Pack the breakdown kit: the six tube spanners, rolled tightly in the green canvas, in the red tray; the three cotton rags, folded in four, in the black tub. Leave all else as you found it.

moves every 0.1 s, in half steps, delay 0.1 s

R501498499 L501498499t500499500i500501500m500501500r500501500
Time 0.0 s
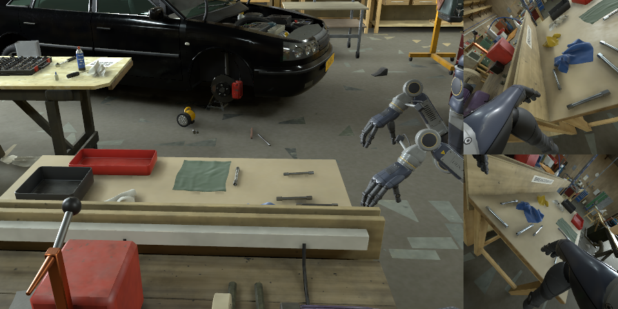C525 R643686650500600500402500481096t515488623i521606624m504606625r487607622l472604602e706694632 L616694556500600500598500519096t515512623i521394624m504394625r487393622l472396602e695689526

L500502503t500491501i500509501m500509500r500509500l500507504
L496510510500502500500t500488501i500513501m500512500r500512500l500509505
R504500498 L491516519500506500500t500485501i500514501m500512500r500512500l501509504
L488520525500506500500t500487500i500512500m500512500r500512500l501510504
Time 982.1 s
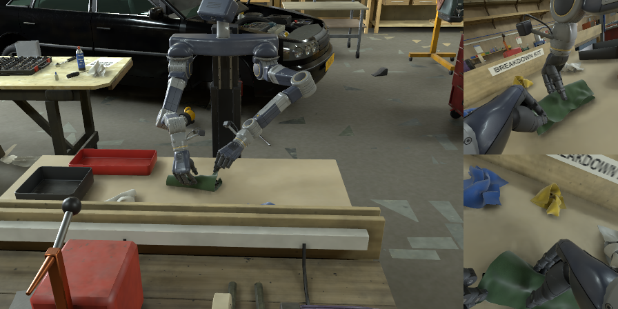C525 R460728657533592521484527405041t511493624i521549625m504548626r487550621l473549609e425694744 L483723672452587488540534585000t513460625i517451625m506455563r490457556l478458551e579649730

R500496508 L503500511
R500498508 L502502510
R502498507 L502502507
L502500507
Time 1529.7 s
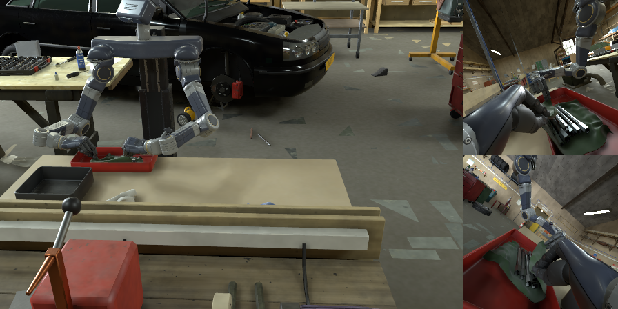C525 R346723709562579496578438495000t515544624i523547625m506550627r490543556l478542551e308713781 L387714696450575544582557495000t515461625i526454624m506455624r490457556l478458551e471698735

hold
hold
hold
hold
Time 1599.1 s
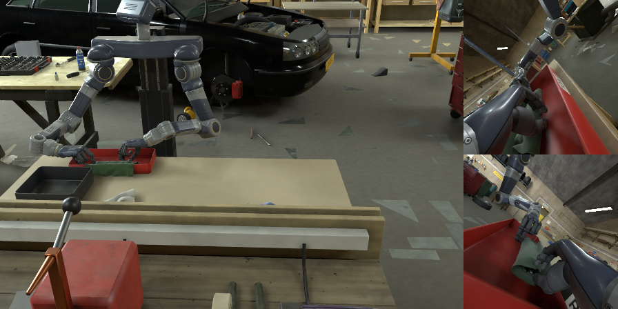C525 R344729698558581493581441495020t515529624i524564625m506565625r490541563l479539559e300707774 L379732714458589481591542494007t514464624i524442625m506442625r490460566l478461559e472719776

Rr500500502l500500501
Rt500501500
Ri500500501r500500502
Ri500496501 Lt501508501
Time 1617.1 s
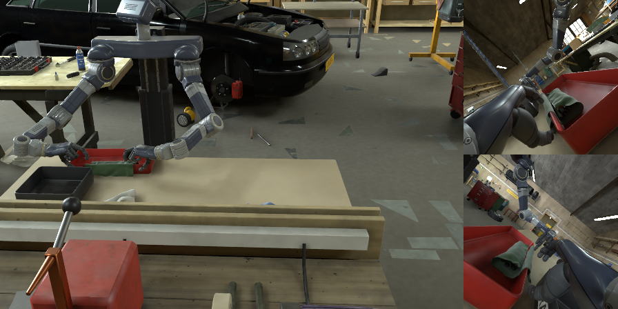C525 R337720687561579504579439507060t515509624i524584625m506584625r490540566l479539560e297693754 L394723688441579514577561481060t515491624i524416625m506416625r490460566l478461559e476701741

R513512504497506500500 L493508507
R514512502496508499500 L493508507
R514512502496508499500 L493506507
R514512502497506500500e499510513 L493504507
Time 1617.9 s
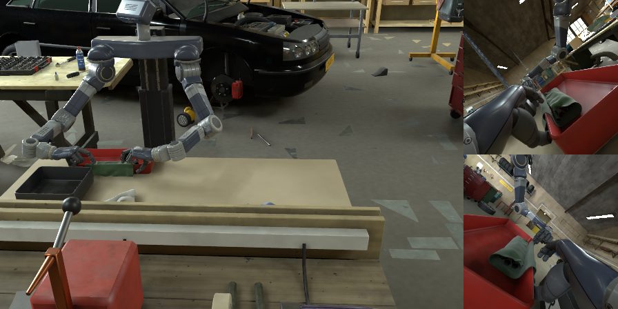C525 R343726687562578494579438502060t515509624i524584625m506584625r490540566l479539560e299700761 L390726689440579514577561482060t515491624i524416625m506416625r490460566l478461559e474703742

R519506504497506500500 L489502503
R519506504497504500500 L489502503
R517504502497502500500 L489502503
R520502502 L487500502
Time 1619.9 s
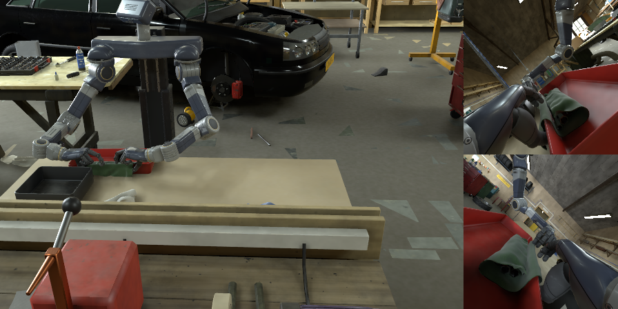C525 R352728687562578490579438501060t515509624i524584625m506584625r490540566l479539560e302704764 L384727690440579514577562482060t515491624i524416625m506416625r490460566l478461559e471704741

hold
hold
hold
hold
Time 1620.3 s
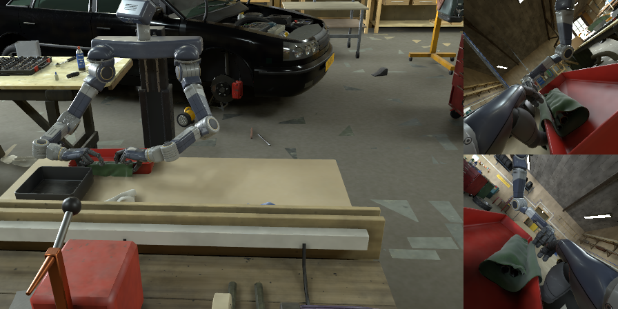C525 R352728687562578490579438501060t515509624i524584625m506584625r490540566l479539560e302704764 L384727690440579514577561482060t515491624i524416625m506416625r490460566l478461559e471704741

hold
hold
hold
hold
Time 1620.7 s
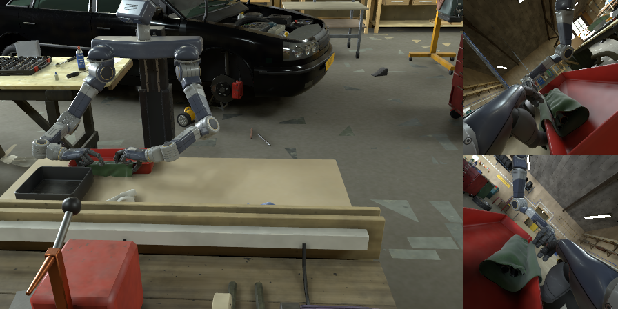C525 R352728687562578490579438501060t515509624i524584625m506584625r490540566l479539560e302704764 L384727690440579514577562482060t515491624i524416625m506416625r490460566l478461559e471704741

hold
hold
hold
hold
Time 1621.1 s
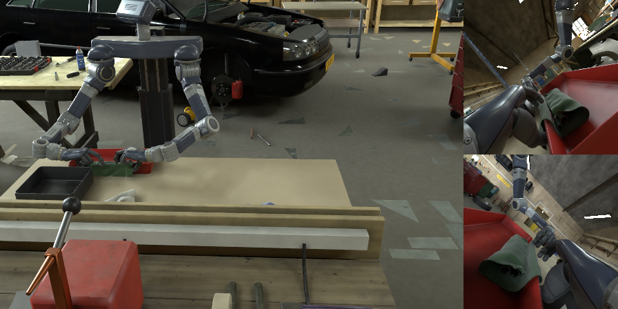C525 R352728687562578490579438501060t515509624i524584625m506584625r490540566l479539560e302704764 L384727690440579514577562482060t515491624i524416625m506416625r490460566l478461559e471704741

hold
hold
hold
hold
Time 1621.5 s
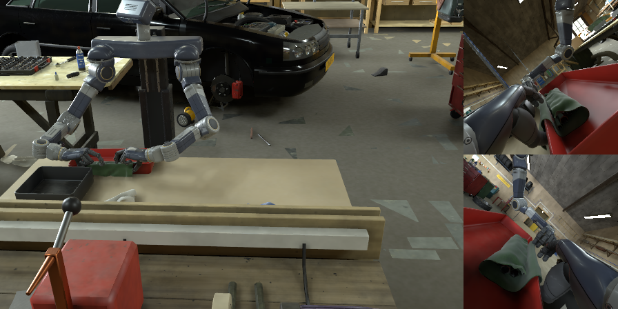C525 R352728687562578490579438501060t515509624i524584625m506584625r490540566l479539560e302704764 L384727690440579514577561482060t515491624i524416625m506416625r490460566l478461559e471704741

hold
hold
hold
hold
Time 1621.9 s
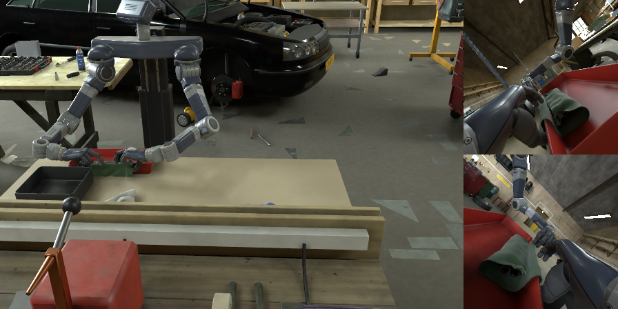C525 R352728687562578490579438501060t515509624i524584625m506584625r490540566l479539560e302704764 L384727690440579514577561482060t515491624i524416625m506416625r490460566l478461559e471704741

hold
hold
hold
hold
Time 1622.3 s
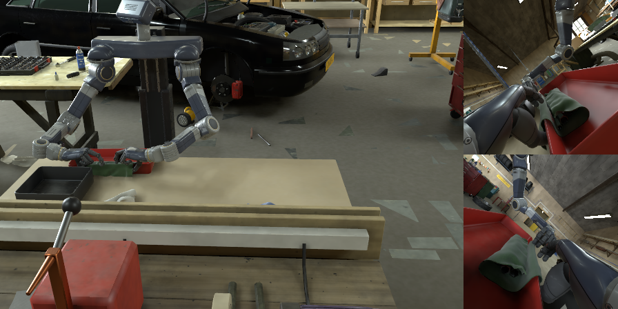C525 R352728687562578490579438501060t515509624i524584625m506584625r490540566l479539560e302704764 L384727690440579514577561482060t515491624i524416625m506416625r490460566l478461559e471704741

hold
hold
hold
hold
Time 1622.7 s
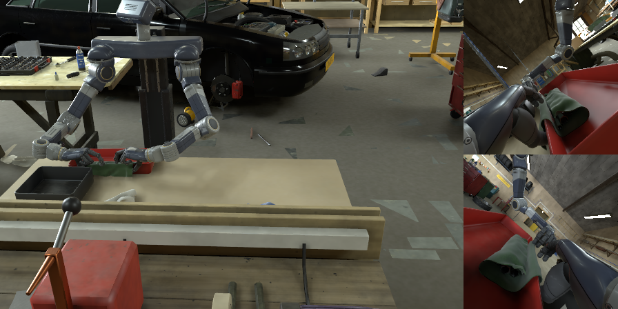C525 R352728687562578490579438501060t515509624i524584625m506584625r490540566l479539560e302704764 L384727690440579514577561482060t515491624i524416625m506416625r490460566l478461559e471704741

hold
hold
hold
hold
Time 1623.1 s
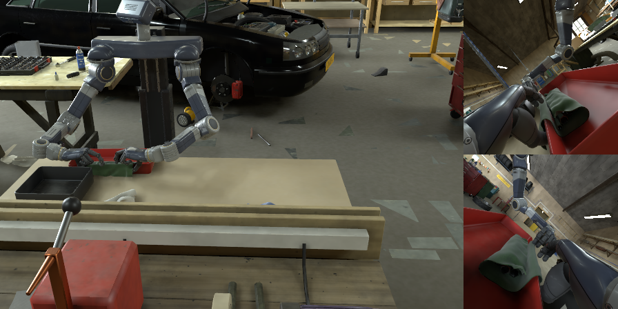C525 R352728687562578490579438501060t515509624i524584625m506584625r490540566l479539560e302704764 L384727690440579514577561482060t515491624i524416625m506416625r490460566l478461559e471704741

hold
hold
hold
hold
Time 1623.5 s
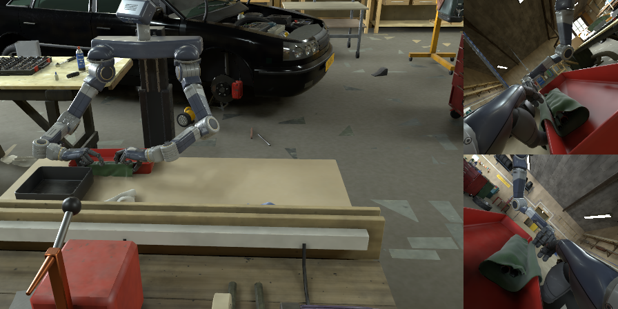C525 R352728687562578490579438501060t515509624i524584625m506584625r490540566l479539560e302704764 L384727690440579514577561482060t515491624i524416625m506416625r490460566l478461559e471704741

R501496501 L501498499
R500492500500502500500 L500496494500498500500
R500488497 L500494492500496500500
R500488497500502500500 L501494490500496500500
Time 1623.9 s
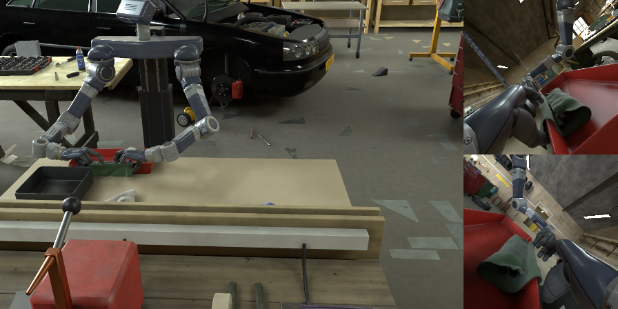C525 R351726687561578490579438500060t515509624i524584625m506584625r490540566l479539560e302704764 L383726689440579513577562483060t515491624i524416625m506416625r490460566l478461559e471703741

R503488497500504500500 L501494490500496500500e501490490
R501488499 L500492492
R501488499 L501492490500496500500
R500488497500502500500 L500490492
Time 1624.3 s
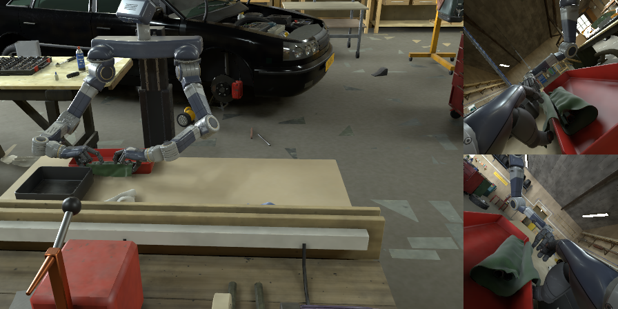C525 R352724686561578489579438499060t515509624i524584625m506584625r490540566l479539560e302704764 L383725686440579511577561485060t515491624i524416625m506416625r490460566l478461559e471702739

R501488499 L500488492500496500500
R501488499499502501500 L501488493500496500500
R501488499 L501488496500496500500
R500490500500502500500 L501488496500496500500
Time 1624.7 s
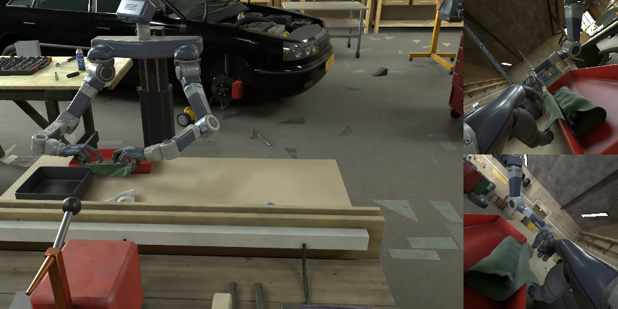C525 R351722685561579488579439498060t515509624i524584625m506584625r490540566l479539560e302703764 L383723684439579510578561487060t515491624i524416625m506416625r490460566l478461559e471701739

R500490500 L501488496500496500500
R500490500500502500500e493494499 L500488497500496500500
R500490500500502500500 L500490500
L501492501500498500500
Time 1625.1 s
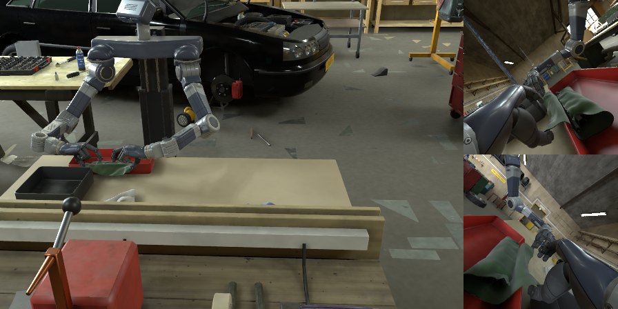C525 R351720685561579487579439497060t515509624i524584625m506584625r490540566l479539560e300703764 L383720683439579509578561490060t515491624i524416625m506416625r490460566l478461559e472701739

hold
hold
R501498501 L501500501
hold
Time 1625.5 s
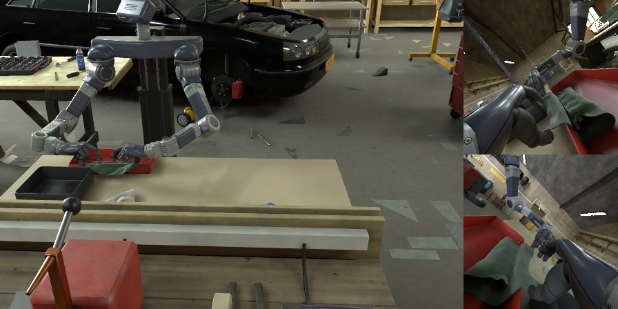C525 R351720684561578487579439497060t515509624i524584625m506584625r490540566l479539560e300703764 L383720683439579508578561490060t515491624i524416625m506416625r490460566l478461559e472701739

hold
hold
hold
hold
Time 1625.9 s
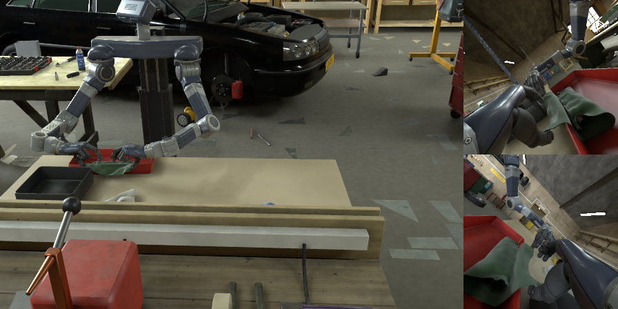C525 R351720684561578487579439497060t515509624i524584625m506584625r490540566l479539560e300703764 L383720683439579508578561490060t515491624i524416625m506416625r490460566l478461559e472701739

hold
hold
hold
hold
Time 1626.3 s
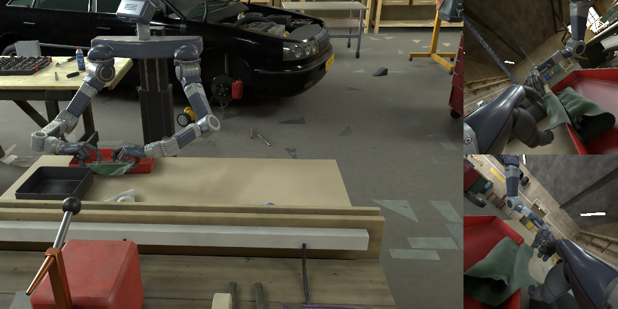C525 R351720684561578487579439497060t515509624i524584625m506584625r490540566l479539560e300703764 L383720683439579508578561490060t515491624i524416625m506416625r490460566l478461559e472701739

hold
hold
hold
hold
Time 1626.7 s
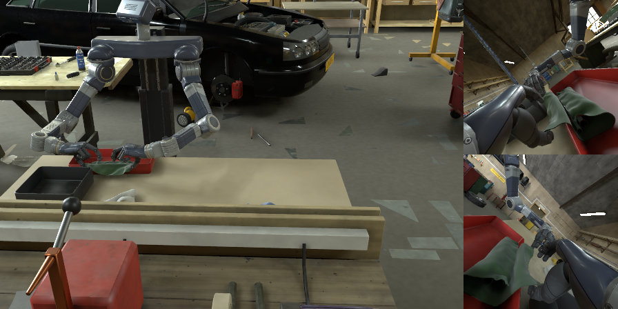C525 R351720684561578487579439497060t515509624i524584625m506584625r490540566l479539560e300703764 L383720683439579508578561490060t515491624i524416625m506416625r490460566l478461559e472701739

hold
hold
hold
hold
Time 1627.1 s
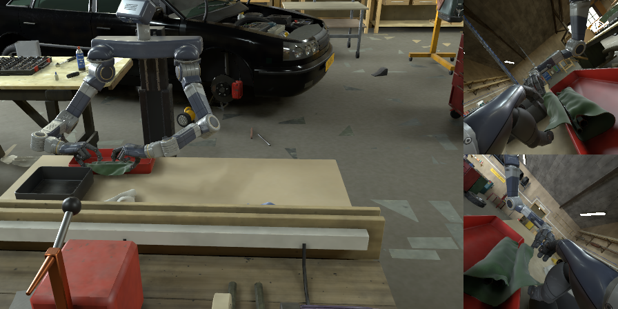C525 R351720684561578487579439497060t515509624i524584625m506584625r490540566l479539560e300703764 L383720683439579508578561490060t515491624i524416625m506416625r490460566l478461559e472701739

hold
hold
hold
hold
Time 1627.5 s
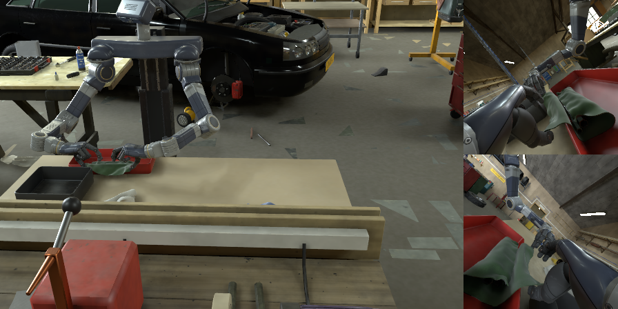C525 R351720684561578487579439497060t515509624i524584625m506584625r490540566l479539560e300703764 L383720683439579508578561490060t515491624i524416625m506416625r490460566l478461559e472701739

hold
hold
hold
hold
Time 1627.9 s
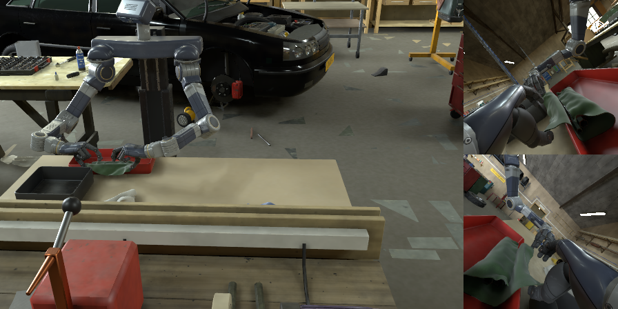C525 R351720684561578487579439497060t515509624i524584625m506584625r490540566l479539560e300703764 L383720683439579508578561490060t515491624i524416625m506416625r490460566l478461559e472701739

hold
hold
hold
hold
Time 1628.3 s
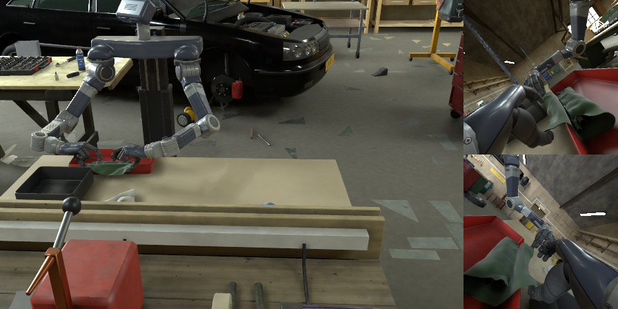C525 R351720684561578487579439497060t515509624i524584625m506584625r490540566l479539560e300703764 L383720683439579508578561490060t515491624i524416625m506416625r490460566l478461559e472701739

hold
hold
hold
hold
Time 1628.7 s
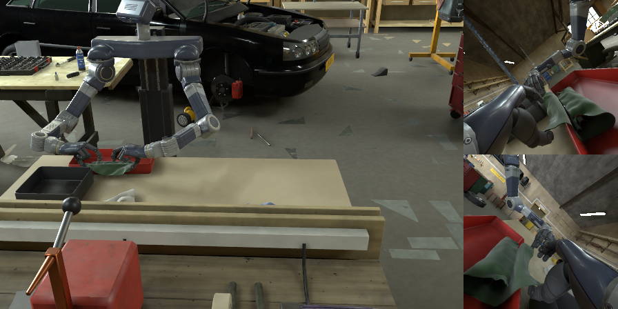C525 R351720684561578487579439497060t515509624i524584625m506584625r490540566l479539560e300703764 L383720683439579508578561490060t515491624i524416625m506416625r490460566l478461559e472701739

hold
hold
hold
hold
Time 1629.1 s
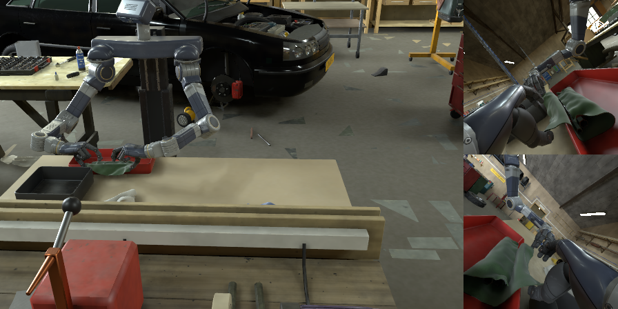C525 R351720684561578487579439497060t515509624i524584625m506584625r490540566l479539560e300703764 L383720683439579508578561490060t515491624i524416625m506416625r490460566l478461559e472701739

hold
hold
hold
hold
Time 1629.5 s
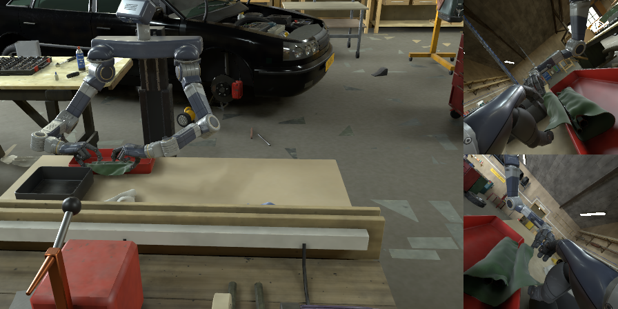C525 R351720684561578487579439497060t515509624i524584625m506584625r490540566l479539560e300703764 L383720683439579508578561490060t515491624i524416625m506416625r490460566l478461559e472701739

hold
Rt500504500i500497500m500498500 Lt500497500i500503500m500503500
Rt500507500i500495500m500495500 Lt500494500i500505500m500505500
Ri500495500 Li500505500m500505500
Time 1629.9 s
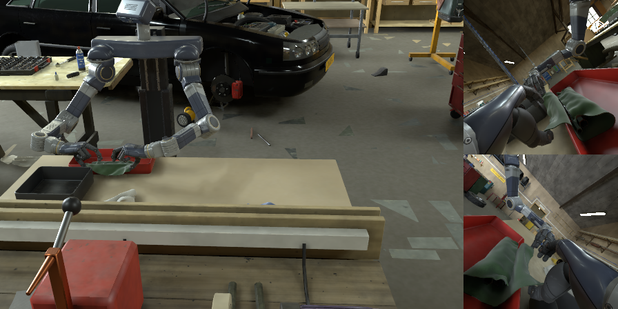C525 R351720684561578487579439497054t515513624i524582625m506582625r490540566l479539560e300703764 L383720683439579508578561490054t515488624i524418625m506418625r490460566l478461559e472701739

Rt500505500i500495500m500495500 Lt500495500i500505500m500505500
Rt500504500i500495500m500495500 Lt500496500i500505500m500505500
Ri500495500m500495500 Lt500496500i500505500m500505500
Rt500503500i500495500m500495500 Lt500496500i500505500m500505500
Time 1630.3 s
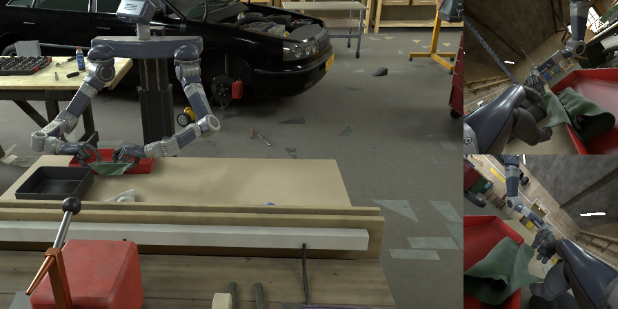C525 R351720684561578487579439497042t515518624i524575625m506576625r490540566l479539560e300703764 L383720683439579508578561490043t515483624i524425625m506425625r490460566l478461559e472701739

Rt500504500i500495500m500495500 Lt500496500i500505500m500505500
Ri500495500m500495500 Lt500496500i500505500m500505500
Rt500504500i500495500m500495500 Lt500496500i500505500m500505500
Rt500504500i500495500m500495500 Lt500496500i500505500m500505500
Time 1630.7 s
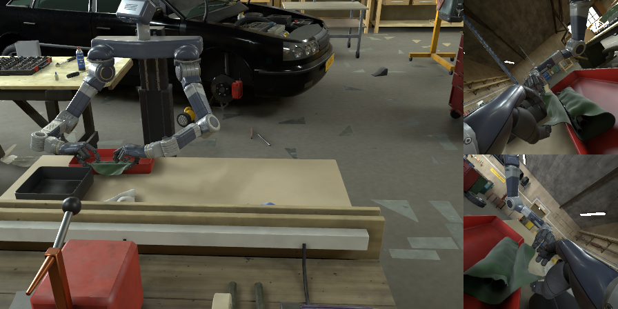C525 R351720684561578487579439497032t515522624i524569625m506569625r490540566l479539560e300703764 L383720683439579508578561490032t515478625i524431625m506431625r490460566l478461559e472701739

Rt500504500i500495500m500495500 Lt500495500i500505500m500505500
Rt500504500i500495500m500495500 Lt500495500i500505500m500505500
Rt500504500i500495500m500495500 Lt500495500i500505500m500505500
Rt500504500i500495500m500495500 Lt499495500i500505500m500505500
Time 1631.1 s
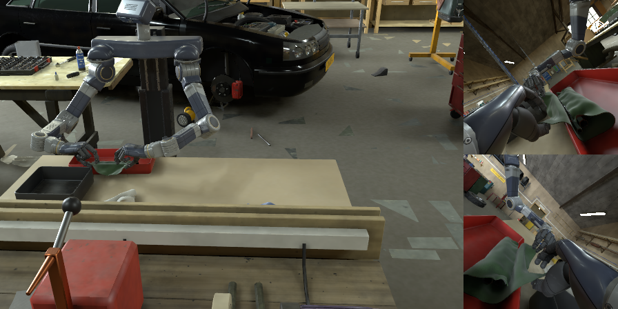C525 R351720684561578487579439497021t515527624i524563625m506563625r490540566l479539560e300703764 L383720683439579508578561490020t516472625i524437625m506437625r490460566l478461559e472701739

Rt500505500i500495500m500495500 Lt499495500i500505500m500505500
Rt500505500i500495500m500495500 Lt500495500i500505500m500505500
Rt500505500i500494500m500495500 Lt500495500i500505500m500505500
Rt500505500i500494500m500495500 Lt500495500i500506500m500505500
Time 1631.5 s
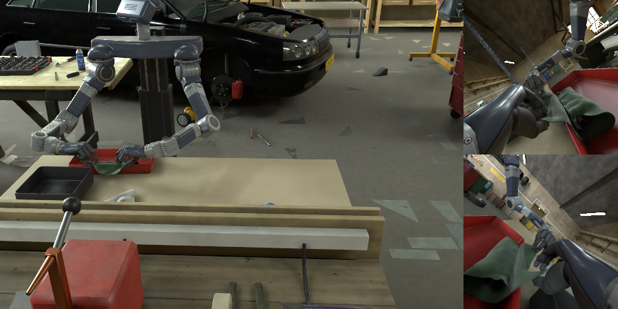C525 R351720684561578487579439497009t515532624i524556626m506557625r490540566l479539560e300703764 L383720683439579508578561490007t515466625i524443626m506443625r490460566l478461559e472701739

Rt500505500i499494500m500495500 Lt500494500i500506500m500505500
Rt499505500i499494499m500495500 Lt500494500i500506500m500506500
Rt499505500i500494499m500495500 Lt500494500i500506499m500506500
Rt500505500m500494500 Lt500493499m500506499
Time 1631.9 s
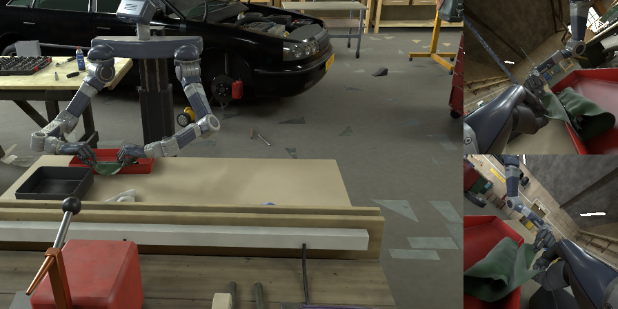C525 R351720684561578487579439497000t515537625i524550626m506551626r490540566l479539560e300703764 L383720683439579508578561490000t515462625i525450626m507449626r490460566l478461559e472701739

Rt500507499 Lt500492499i499504499
Rt500509499 Lt501487496i497506498m499507497r500500499
Rt501513496i498496498m499493496 Lt502477491i496511495m498512493r500500497l501500498
Rt502522492i496491497m498489494r500500498l500500498 Lt503469486i495515494m497516491
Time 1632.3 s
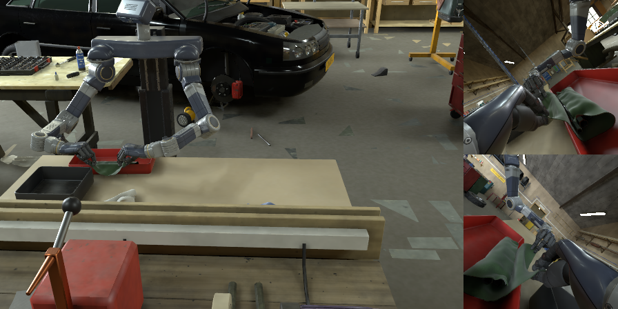C525 R351720684561578487579439497000t514538626i525548625m507550627r490540566l479539560e300703764 L383720683439579508578561490000t515461626i524451625m507450627r490460565l479461559e472701739

Rt504531486i495487494m497484490r500500497l501500497 Lr500500497l501499497
R500498503 Lr500500497
Rm499485491r500500497l501501497 L501500501i498515493r500500497l500500498
R497500503i498486494r500500497 L504500501r500500497l500500498
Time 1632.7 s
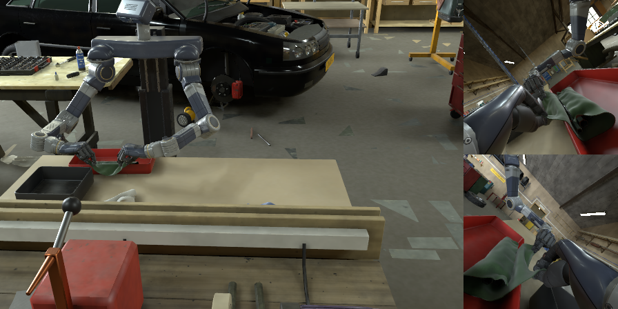C525 R351720684561578487579439497000t514539625i521549625m507549627r491540562l479539556e300703764 L383720683439579508578561490000t513461626i521451625m508450627r490460561l479460556e472701739

R497502503l500500498 L504502501r500500497l500500498
R496502502r500500497l500500498 L504502501i495511494l500499498
R497502500l500500498 L506502503i495510495r500499498l500499498
R499502501r499501497l500501498 L506502503l500499498
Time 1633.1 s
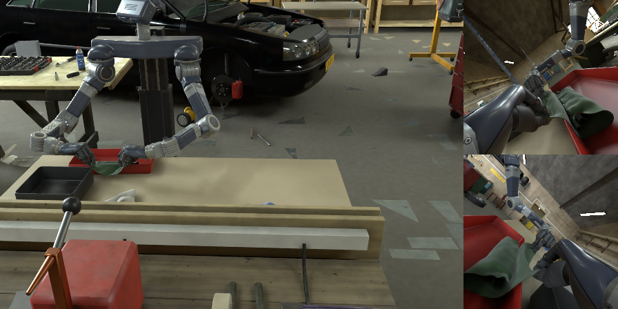C525 R350720684561578487579439497000t514539625i521549625m506549626r491540559l479540553e300703764 L384721682439579508578561490000t514461625i525455624m508450627r490460558l479459553e472701739

R497502503l500501498 L504502501r500499498
R497502503 L504502501r499499499l500499499
R496502502r500501499l500501499 L504502501
L506502503r500498499
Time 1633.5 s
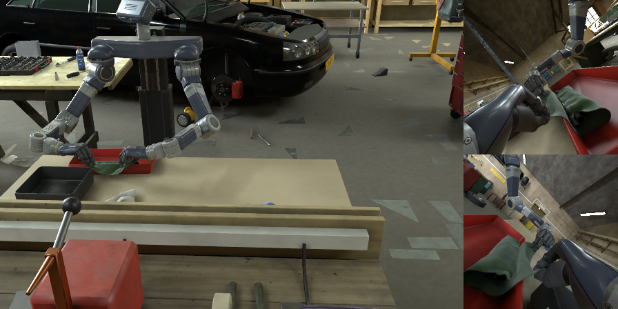C525 R349721685561578487579439497000t514539625i521549625m506549626r490541557l478541552e300703764 L385722682439579508578561490000t514461625i525455624m508450627r490459557l478458551e472701739

R497502503r500502499 L506502503
R497502503 L504502501
R497502503 L504502501
R496502502 L504502501r499500500
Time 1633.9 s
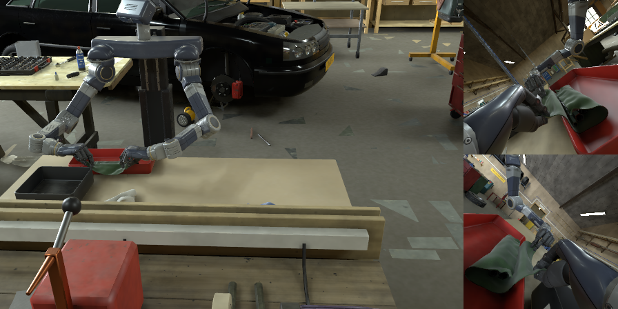C525 R349722685561578487579439497000t514539625i521549625m506549626r490543556l478542551e300703764 L386722682439579508578561490000t514461625i525455624m508450627r490457556l478458551e472701740

L506502500
R499500501 L504502501
R497502503 L506500503
R497502503 L506500503
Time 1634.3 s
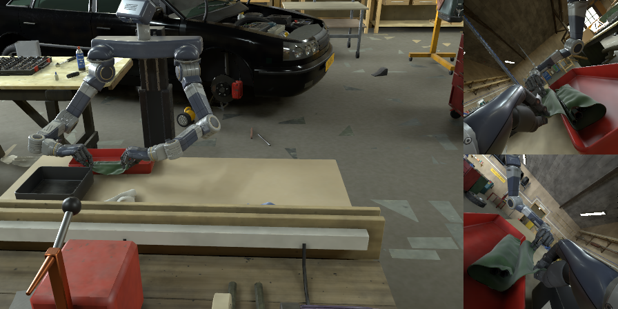C525 R348722685561578487579439497000t514539625i521549625m506549626r490543556l478542551e300703764 L387723682439579508578561490000t514461625i525455624m508450627r490457556l478458551e472702740

R496502502 L504502501
R496502502 L504502501
R496502502 L506502503
L506502503
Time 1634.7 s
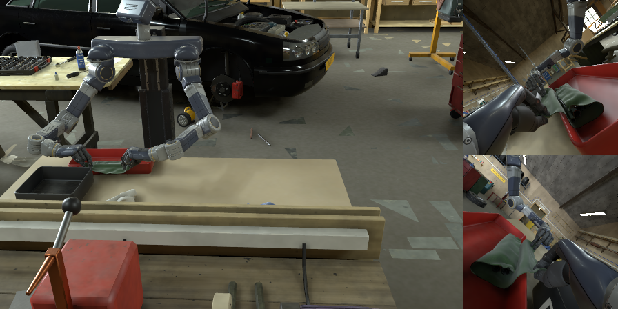C525 R347723685561578487579438497000t514539625i521549625m506549627r490543556l478542551e300702764 L387724682439579508578561490000t514461625i525455624m508450627r490457556l478458551e473702740

R499500501
hold
hold
hold
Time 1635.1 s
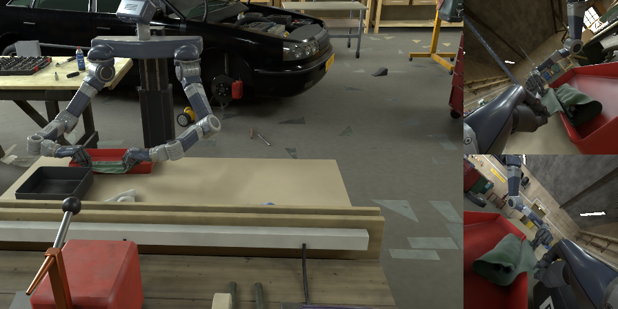C525 R347723685561578487579438497000t514539625i521549625m506549627r490543556l478542551e300702764 L388724682439579508578562490000t514461625i525454624m508450627r490457556l478458551e473702740

hold
hold
hold
hold
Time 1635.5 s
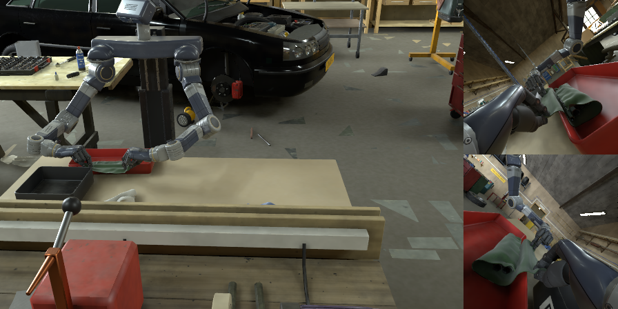C525 R347723685561578487579439497000t514539625i521549625m506549627r490543556l478542551e300702764 L388724682439579508578561490000t514461625i525454624m508450627r490457556l478458551e473702740

hold
hold
hold
hold
